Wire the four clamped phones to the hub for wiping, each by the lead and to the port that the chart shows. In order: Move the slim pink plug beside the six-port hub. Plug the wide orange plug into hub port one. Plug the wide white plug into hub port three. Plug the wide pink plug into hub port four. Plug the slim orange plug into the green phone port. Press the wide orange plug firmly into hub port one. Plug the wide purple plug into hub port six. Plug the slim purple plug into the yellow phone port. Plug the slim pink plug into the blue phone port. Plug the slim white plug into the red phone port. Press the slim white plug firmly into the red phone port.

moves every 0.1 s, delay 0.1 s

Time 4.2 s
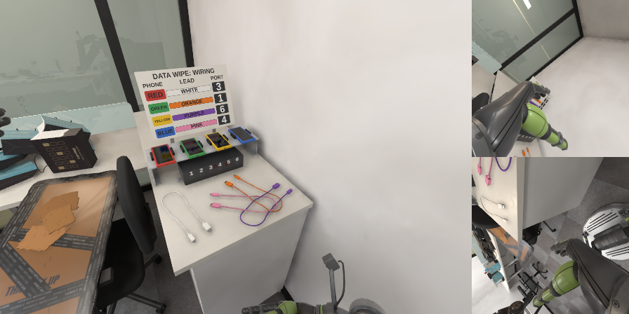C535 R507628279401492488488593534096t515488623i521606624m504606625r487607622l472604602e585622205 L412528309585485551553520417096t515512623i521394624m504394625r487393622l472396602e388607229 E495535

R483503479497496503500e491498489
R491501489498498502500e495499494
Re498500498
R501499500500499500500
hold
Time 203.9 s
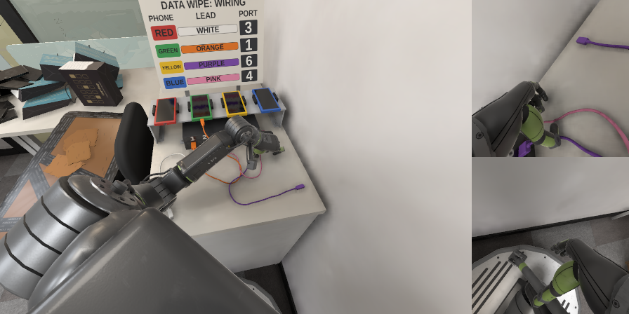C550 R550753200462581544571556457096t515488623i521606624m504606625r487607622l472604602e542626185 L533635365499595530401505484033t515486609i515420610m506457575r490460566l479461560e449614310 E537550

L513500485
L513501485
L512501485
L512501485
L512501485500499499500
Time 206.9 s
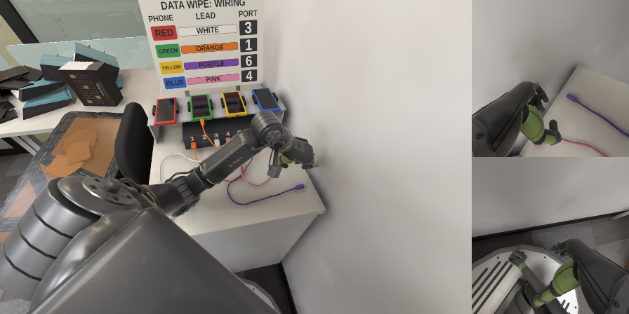C550 R550753200462581544571556457096t515488623i521606624m504606625r487607622l472604602e542626185 L550621340507597522402502520023t516480606i517427607m506457574r490460566l479461560e464612315 E537550

L504503493494528503500t500501500i500500501m500500501r500500501
L504505493495528504500t500501500
L504505493495528504500l500500501
L504506493495528505500i500499500
L504507494496528505500i500499500m500500499
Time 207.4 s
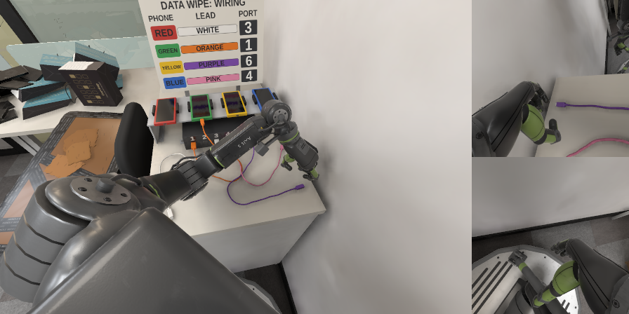C550 R550753200462581544571556457096t515488623i521606624m504606625r487607622l472604602e542626185 L552623336508599508423501563023t516480606i517428608m506457575r490460566l479461559e470606321 E537550

L504509494497528505500
L504511493498527505500e519477514
L502513494499521504500e512479514
L501513497499513503500e508489506
L500508498
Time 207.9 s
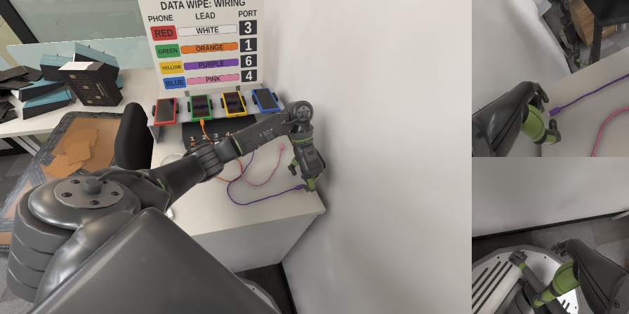C550 R550753200462581544571556457096t515488623i521606624m504606625r487607622l472604602e542626185 L554629333500600502462499592023t516480606i517427608m506457574r490460566l478461560e481595327 E537550

L500501499500501500500
hold
hold
L500501498
L501503498501501499500
L501505497
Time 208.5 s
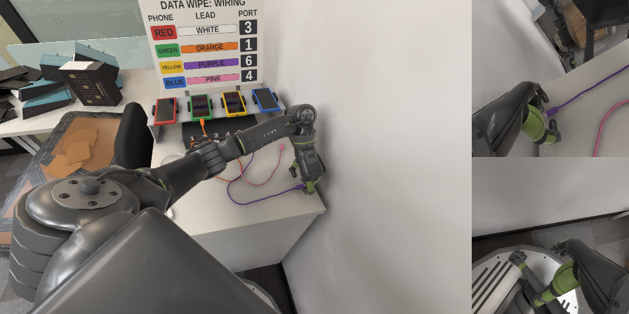C550 R550753200462581544571556457096t515488623i521606624m504606625r487607622l472604602e541626184 L554631332499600501467499594023t516480606i517427608m506457574r490460566l478461560e482594328 E537550

L501506497
L500508498500500499500
L500508499
L500508500
L500506500
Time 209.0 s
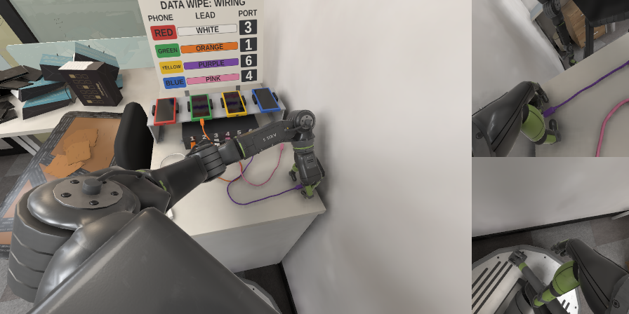C550 R550753200462581544571556457096t515488623i521606624m504606625r487607622l472604602e541626184 L555635332501600502468499595023t516480606i517427608m506457574r490460566l478461560e482596327 E537550

L499504500
hold
hold
Lt501496500i500504501
L499504500
Lt501495500
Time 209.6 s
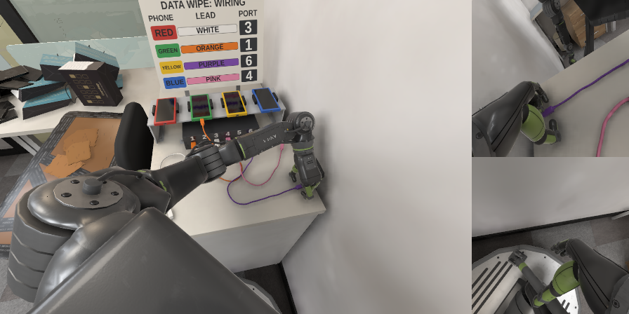C550 R550753200462581544571556457096t515488623i521606624m504606625r487607622l472604602e541626185 L555636332501600501468499595023t516480606i517427607m506457574r490460566l478461560e482596327 E537550

Li500504501
Li500504501
Lt500498501
L498504500t500497501i500504502
Lt500497501
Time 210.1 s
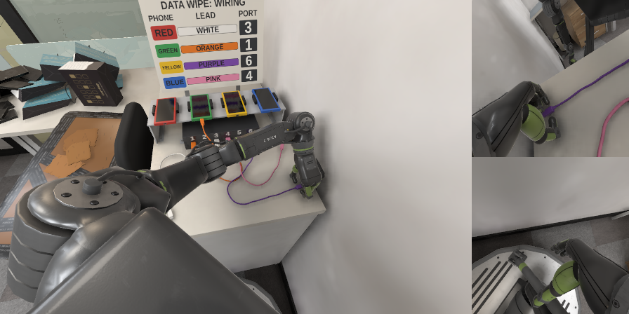C550 R550753200462581544571556457096t515488623i521606624m504606625r487607622l472604602e541626185 L555636332501600502468499595015t517475606i518434606m506457574r490460566l478461560e482596327 E537550

Lt500496500i500504501
Lt501496500i501504501
Lt501496500i501504501
Li500504501
Lt500497500i500504501
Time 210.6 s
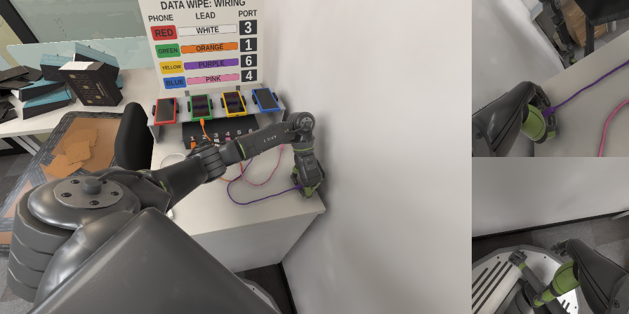C550 R550753200462581544571556457096t515488623i521606624m504606625r487607622l472604602e541626185 L555636331502600501468499595007t518470606i519439607m506457574r490460566l478461560e482596327 E537550

Lt500497500i500504501
Lt500497500i500504501
Lt500501500i500499501
Lt501494497i501505497m500500499r500500498l501500498
Lt502487493i503512493m500500497r500500497l501500497
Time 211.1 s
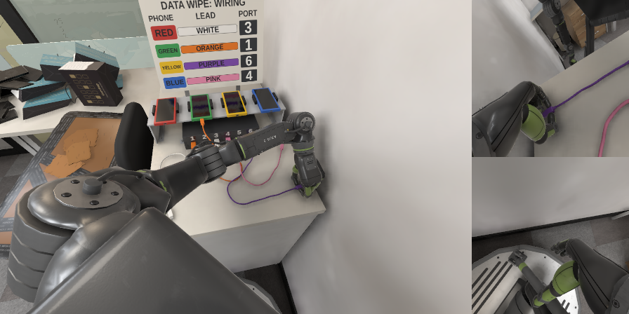C550 R550753200462581544571556457096t515488623i521606624m504606625r487607622l472604602e541626185 L555636331502600501468499595003t517467606i518441607m506457574r490460566l478461560e482596327 E537550

Lt502482490i503517490
Lm500500497r500500497l501500497
Lt502482490m500500497r500500497
Lt503482490m500500497l501500498
Li502517490m500500497r500500497l500500498
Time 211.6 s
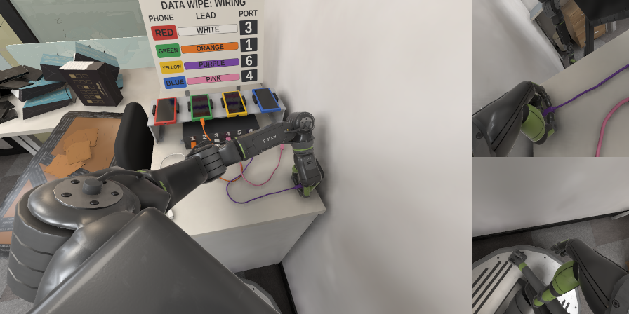C550 R550753200462581544571556457096t515488623i521606624m504606625r487607622l472604602e541626185 L555636332501600501468499595001t516466606i520442606m506457569r490460562l479461556e482596327 E537550

L500505501
Lt504481489i502518490m500500497r500500497l500500498
Lt503483491m500500497r500499497l500499498
hold
L499504500m500499498l500499499
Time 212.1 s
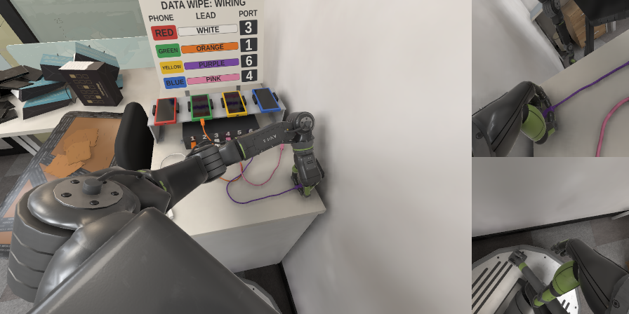C550 R550753200462581544571556457096t515488623i521606624m504606625r487607622l472604602e541626185 L555636332501600501468499595000t518465605i519443606m506457565r490460558l479460553e482596327 E537550

L499501500
L499495500r500499499l500499499
L498486501
L495475504
L488466510500495500500i503517488m500499499r499499499l500499499e486486514
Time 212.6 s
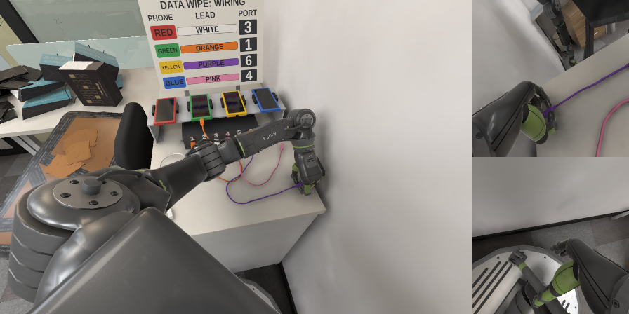C550 R550753200462581544571556457096t515488623i521606624m504606625r487607622l472604602e541626184 L554633332501600502468499595000t518465605i519443608m506456563r490459557l478459551e482596327 E537550

L480461517500488500500e475485517
L472464524500481500500
L468470529500477501500
L466477531499474501500
L466482532500472500500
